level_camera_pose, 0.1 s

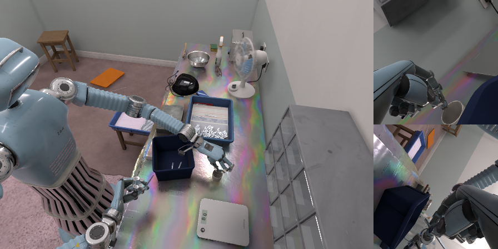R -150 758 363, 90 25 36, -40 12 91, 0, tips 19 76 126, 19 94 127, 6 65 80, -10 65 57, -22 63 51. L 186 876 510, 22 97 -13, -84 26 47, 10, tips 25 -81 126, 25 -95 126, 7 -119 127, -9 -63 65, -21 -61 57. Camera 953, 2 74 68, 100 -3 0
R462689341590525536460512591000t500500500i500500500m500500500r500500500l500500500 L546719377522597487416526547010t500500500i500500500m500500500r500500500l500500500

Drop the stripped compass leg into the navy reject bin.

Rt499508497i500491497m501500496r500501500l500499500 L547723378523597487415526547000t500497499i499503499m500501500
